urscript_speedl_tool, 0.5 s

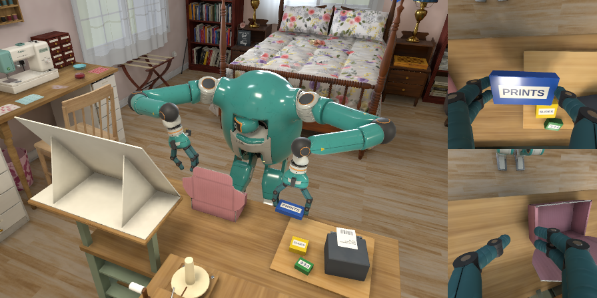R -143 746 1082, 24 96 -12, 88 -27 -40, 37, tips 0 -28 145, 12 26 147, -12 26 147. L 251 802 910, -7 99 -14, 88 0 -47, 94, tips 0 58 146, 12 -53 147, -12 -53 147. Base. Camera 884, 0 52 85, 100 -1 0

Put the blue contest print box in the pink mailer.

speedl(in_tool([0.000, 0.000, 0.000, 0.00, 0.00, 0.00]), a=5) # right
rq_move(181) # right
set_thumb([0.000, 0.000, 0.000]) # right
set_index([0.000, 0.000, 0.000]) # right
set_middle([0.000, 0.000, 0.000]) # right
speedl(in_tool([-0.022, -0.221, -0.012, 0.01, 0.02, -0.07]), a=5) # left
rq_move(94) # left
set_thumb([0.000, 0.000, 0.000]) # left
set_index([0.000, 0.000, 0.000]) # left
set_middle([0.000, 0.000, 0.000]) # left
set_base([0.000, 0.000, 0.000])
